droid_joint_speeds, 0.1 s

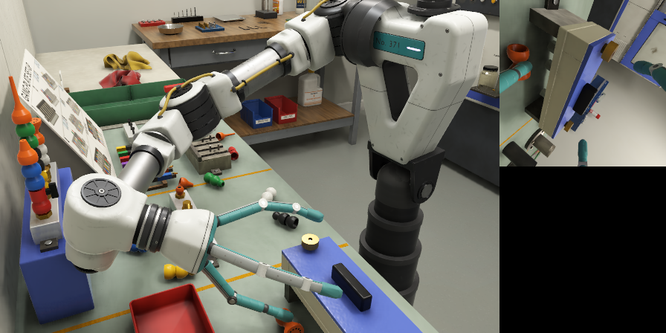R joints 73 6 -83 55 -41 96 79, 410 198 109, -81 48 -35, -30 18 94, 159, tips 0 -86 200, 74 43 199, -75 43 200. Torso joints 315. Base. Camera 698 544 510, -44 -77 -47, -87 50 -1

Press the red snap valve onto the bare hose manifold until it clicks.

[-0.03, 0.05, 0.02, 0.21, -0.02, -0.12, 0.10, 0.05, 0.000, 0.000, 0.000, 0.000, 0.000, 0.000, 0.000, 0.000, 0.000, 0.000, 0.000, 0.000, 0.00]
